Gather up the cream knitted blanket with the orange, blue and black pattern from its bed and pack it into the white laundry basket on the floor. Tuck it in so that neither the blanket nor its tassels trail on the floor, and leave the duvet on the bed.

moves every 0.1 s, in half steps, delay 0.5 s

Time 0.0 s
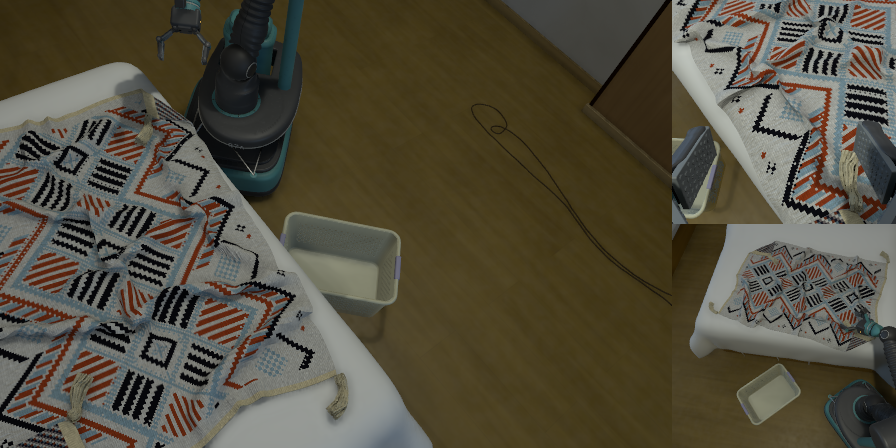C556 R449784552501551414400503500096e501772682

hold
R498502494
R494506484
R490516466503500500500
R485524447506500501500
R478532430506502501500
R475538417506502501500
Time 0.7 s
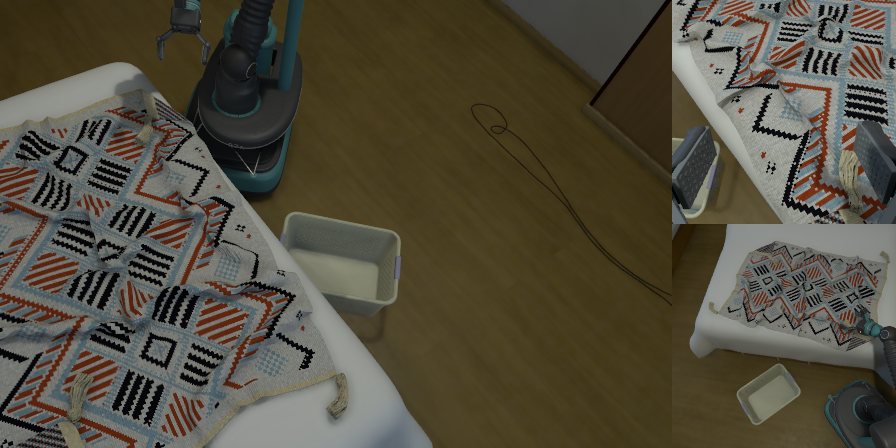C556 R449784552501551414400503500096e501772682

R473540411506500501500
R472542409506500501500
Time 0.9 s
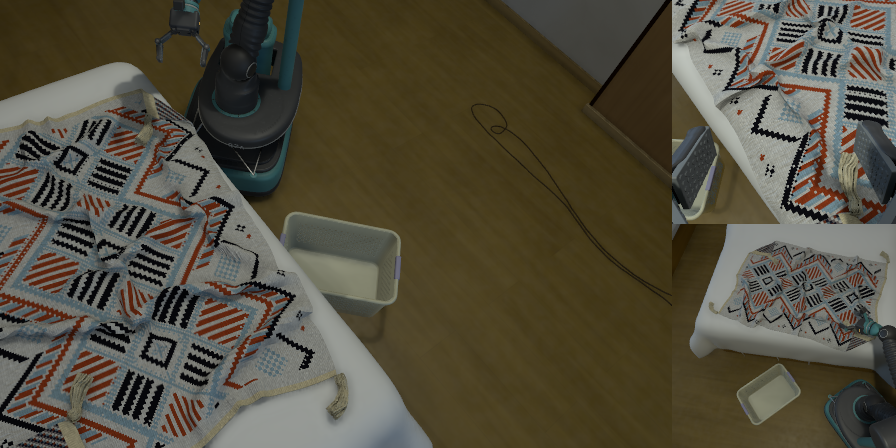C556 R448785550501551414400503500096e500771681

R472542409506502501500
R472542409506502501500
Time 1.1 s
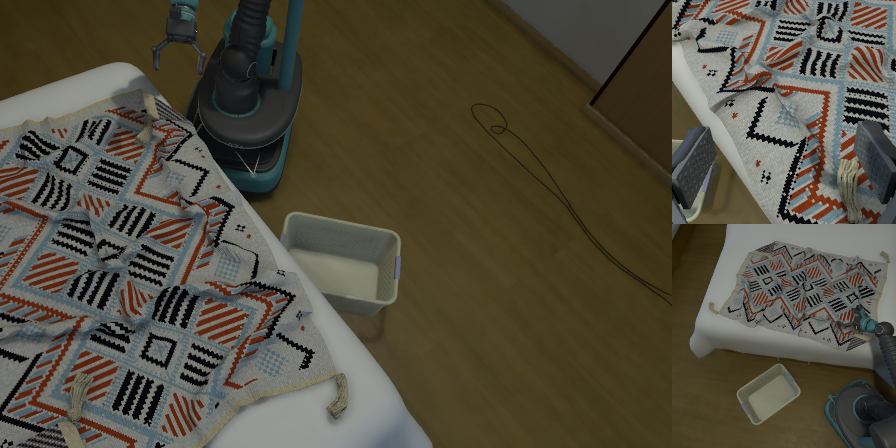C556 R446788544501553415400503501096e496769677

R472540409506502501500
R472540409506502501500
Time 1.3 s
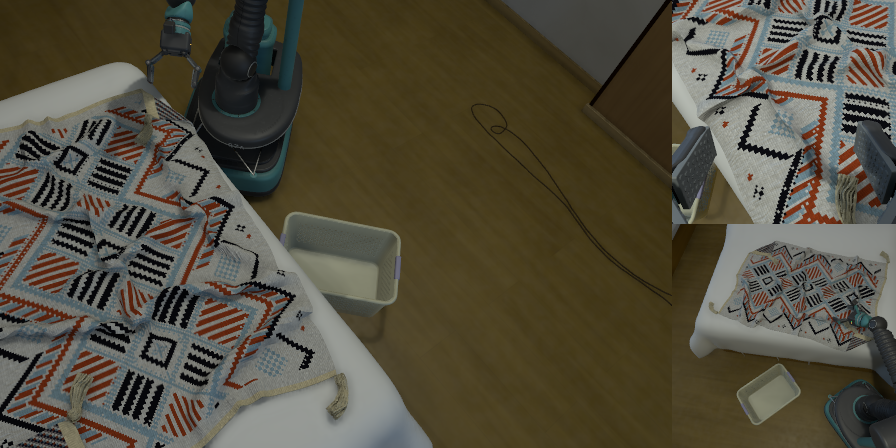C556 R444792535500555416400503501096e491767670

R472540409507502502500
R473540411506500501500
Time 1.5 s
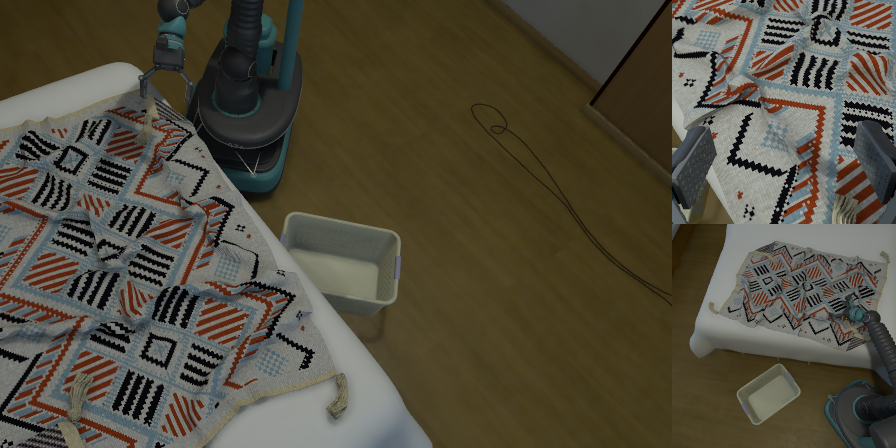C556 R441797525500557418400502501096e486765661

R473540411506500501500
R472542409506502501500
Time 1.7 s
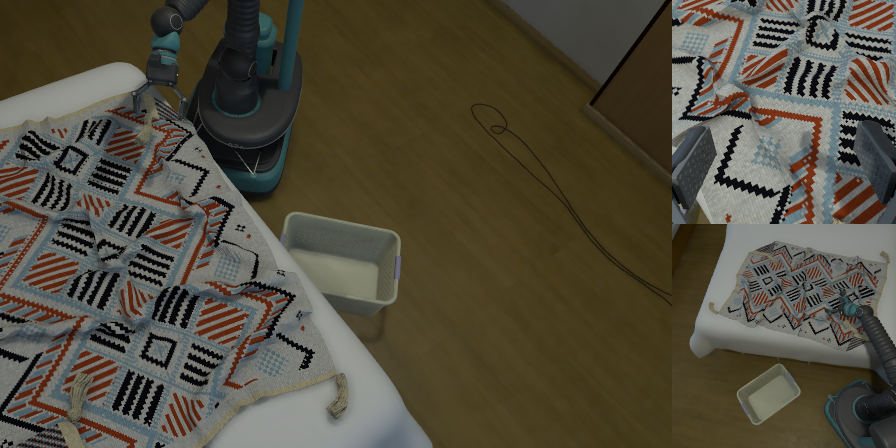C556 R438801515500559419400502502096e481765652

R473542408506502501500
R473540408506502501500
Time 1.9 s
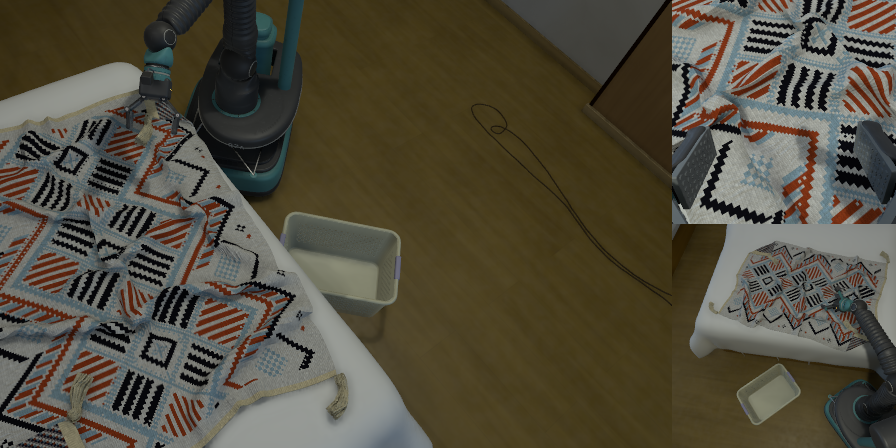C556 R435805506499561421400502503096e476765642

R473540411506502501500
R473540411506500501500
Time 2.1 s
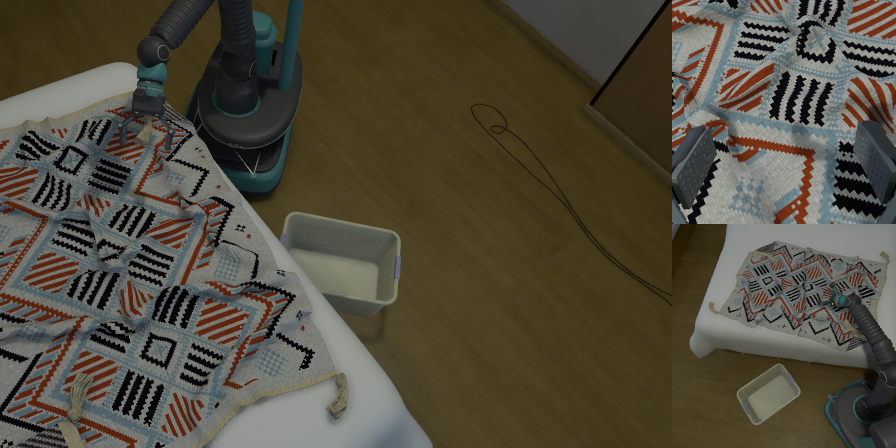C556 R431811494499564423400502503096e470768627

R473538416504500502500
R477534425504502502500
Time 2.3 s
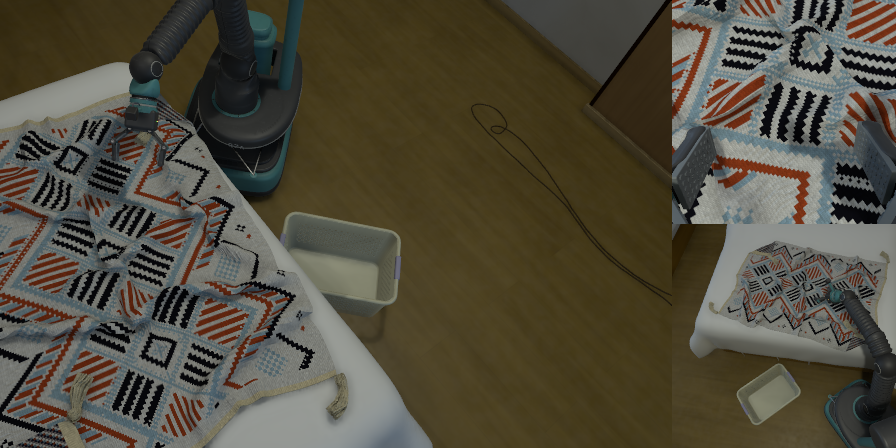C556 R429814487498565424400501503096e468769622

R484524443
R489518462501500502500
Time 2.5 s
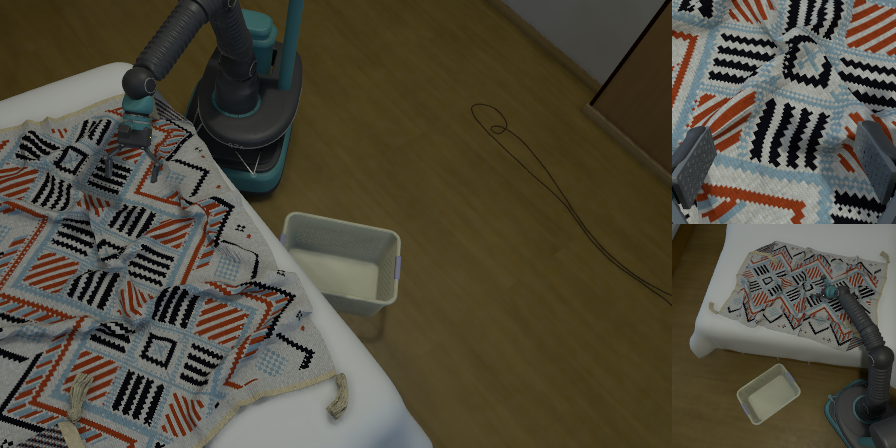C556 R426818477498567426400501504096e464773612

R493508479500500500500
hold
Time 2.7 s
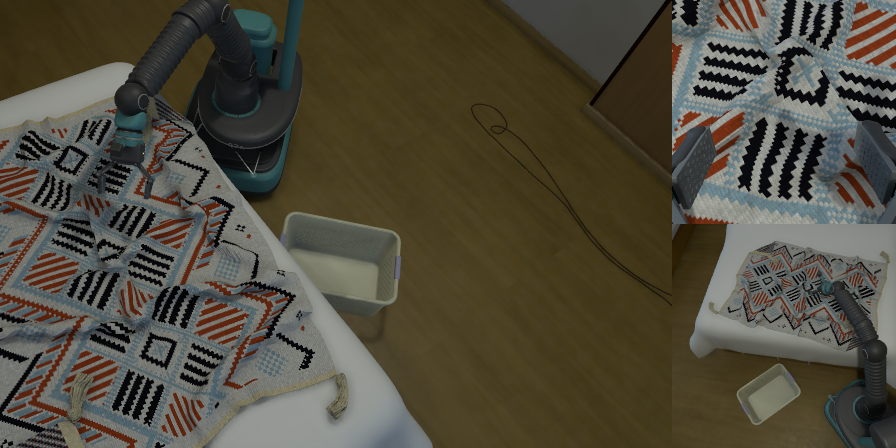C556 R423823468498569428400501504096e461778602

hold
hold
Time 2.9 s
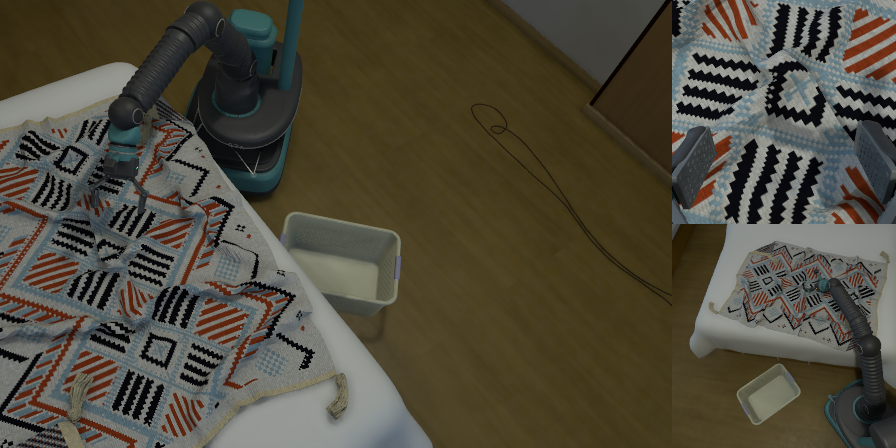C556 R421826460497570429400500505096e458784593

hold
R502510490
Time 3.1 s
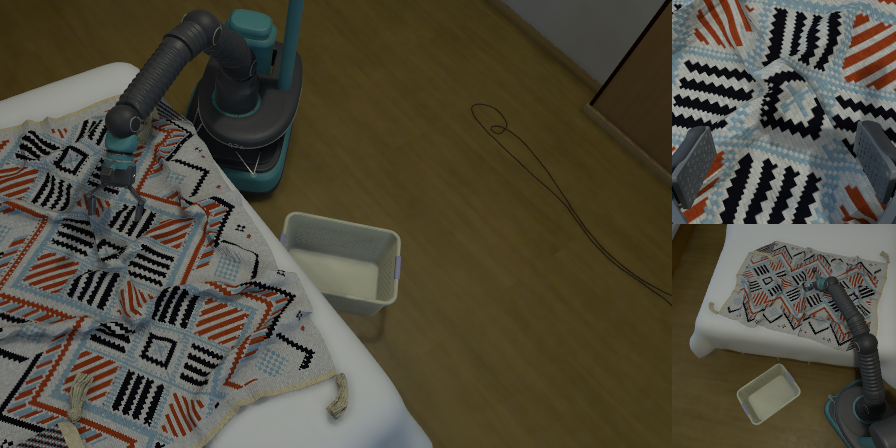C556 R420828457497571429400500504096e456788589

R506526479
R513546466501498502500
R516558456501496502500
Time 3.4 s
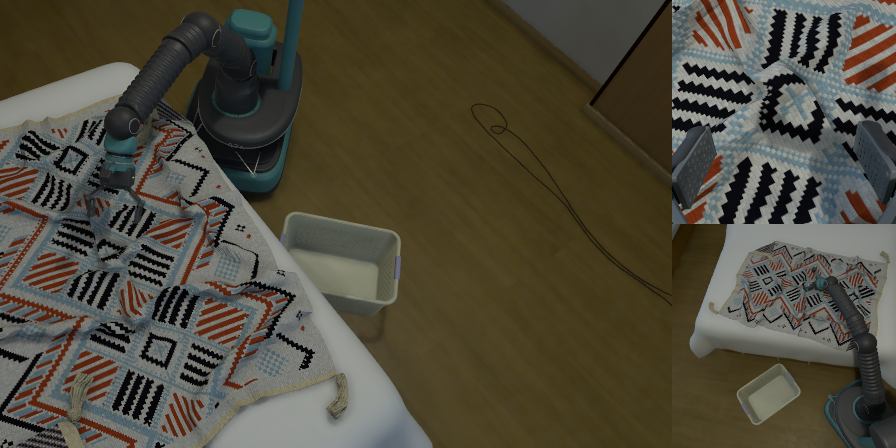C556 R420828456497571429400500505096e456789588

R516566453500496500500
R514564457
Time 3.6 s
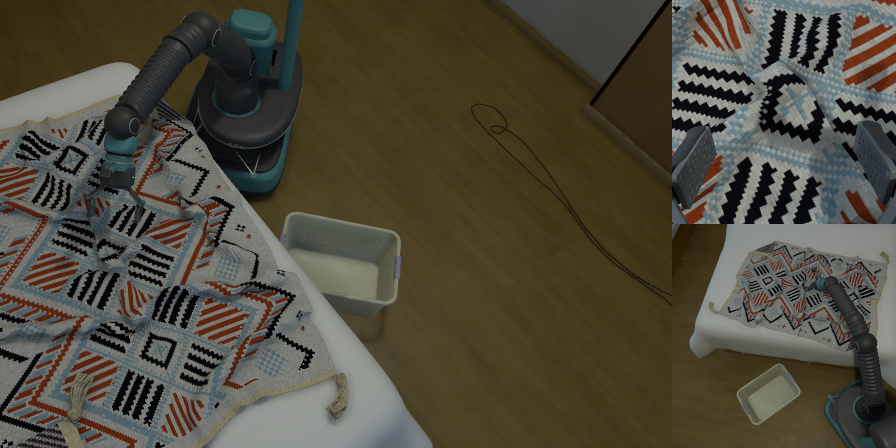C556 R420828456497571429400500505096e456788588

R510556468
R503548479500500500493
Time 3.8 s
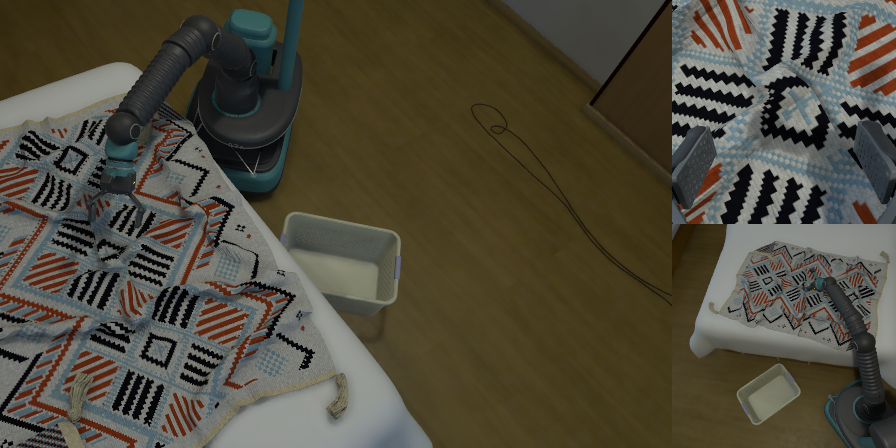C556 R421831454497571429400500505096e456790586

R500534490
R499524493500500500490
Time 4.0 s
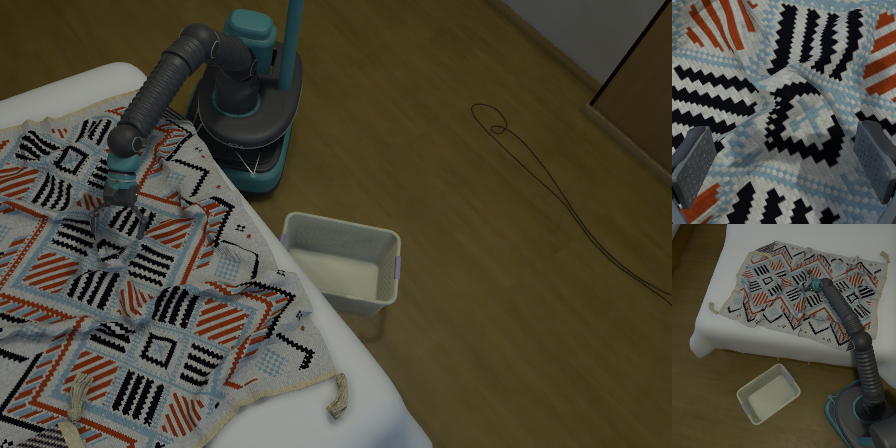C556 R422838449498571430400500503096e456794582

hold
hold
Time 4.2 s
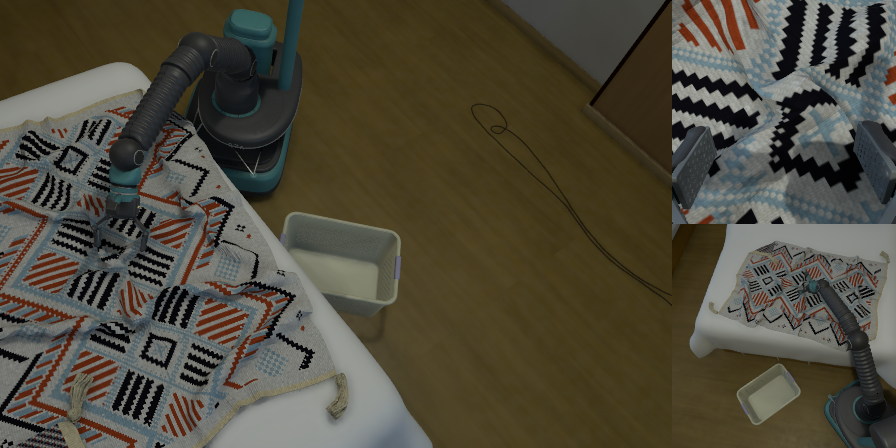C556 R424845444498571430400500502096e455798578

R500496500500498500490
R500498500500498500490
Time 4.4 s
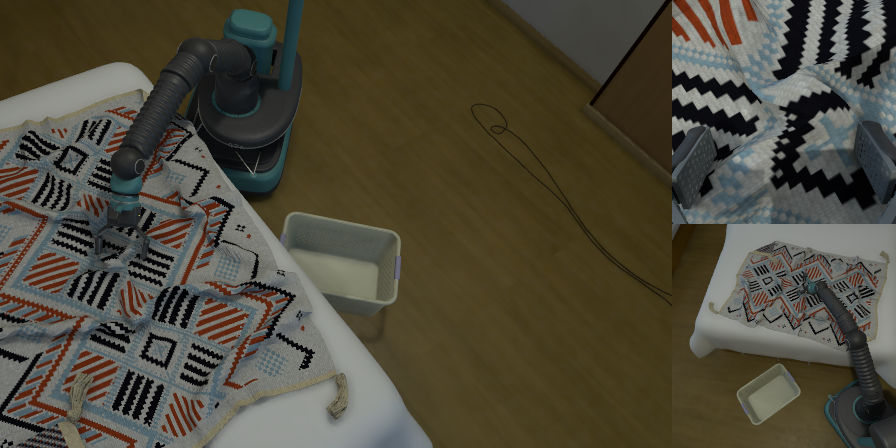C556 R424850442498571430400500502096e455801575

R500498500499500498490
R502500499499500498490
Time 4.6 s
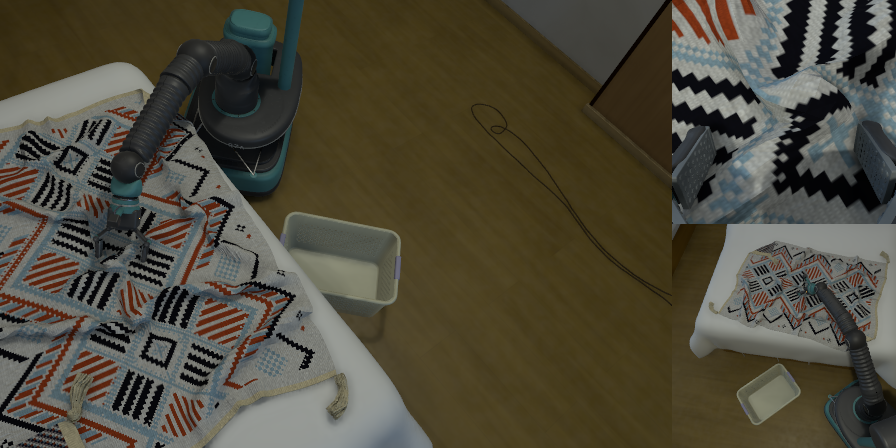C556 R424851442498571430400500502094e455801574

R502500499500500500490
R500502500500500500490
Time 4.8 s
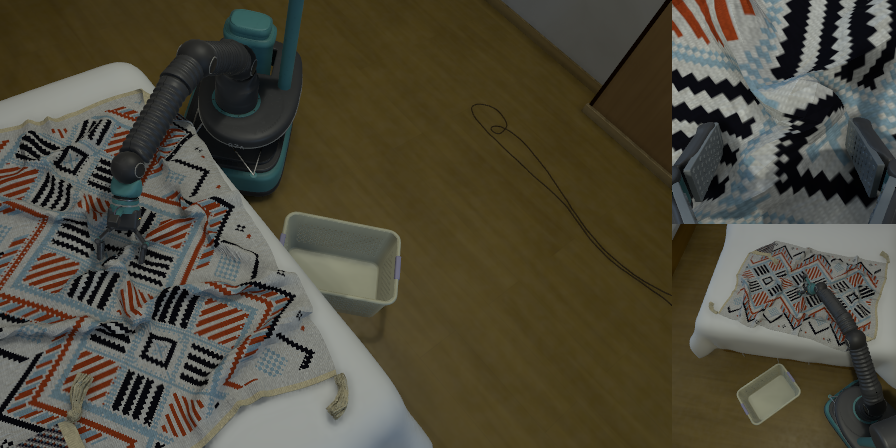C556 R424851442498571430400500502085e455801574

R500502500500500500490
R499502498500500500490
